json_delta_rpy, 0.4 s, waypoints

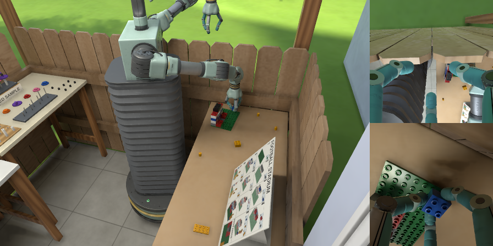R 519 72 41, 3 -2 -100, 90 -44 4, 24, tips 0 -14 144, 22 12 146, -19 9 146. L 381 272 476, -1 0 -100, 99 17 -1, 60, tips 0 38 146, 33 -19 147, -33 -19 147. Base. Camera 247 -1236 1014, -3 77 -64, 100 -1 -5

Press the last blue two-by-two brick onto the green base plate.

{"right": {"position": {"x": 0.6, "y": -1.0, "z": -1.8}, "rotation": {"roll": 0.2, "pitch": -0.3, "yaw": 0.0}, "grip": 0.07, "thumb": {"thumb_x": 0.0, "thumb_y": 7.9, "thumb_z": -4.1}, "index": {"index_x": -22.9, "index_y": -7.3, "index_z": -11.0}, "middle": {"middle_x": 22.0, "middle_y": -4.0, "middle_z": -11.0}}, "left": {"position": {"x": 0.3, "y": -1.6, "z": 0.2}, "thumb": {"thumb_x": 0.0, "thumb_y": -0.6, "thumb_z": 0.1}, "index": {"index_x": -0.3, "index_y": 0.0, "index_z": -0.7}, "middle": {"middle_x": 0.0, "middle_y": -0.1, "middle_z": -0.1}}}
